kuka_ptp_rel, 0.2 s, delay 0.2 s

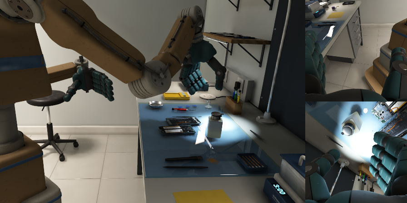R joints 41 29 90 15 -114 -85, 633 -393 208, 26 -23 -94, 4 97 -23, 72, tips 0 -51 181, 43 47 184, 14 47 184, -14 47 184, -43 47 184. L joints 21 11 78 88 -115 -7, 395 54 117, -46 -85 -26, -86 50 -13, 156, tips 0 97 180, 43 -93 184, 14 -93 184, -14 -93 184, -43 -93 184. Torso joints 548. Camera -254 -841 459, 73 60 -33, 64 -77 4

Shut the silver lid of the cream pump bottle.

END
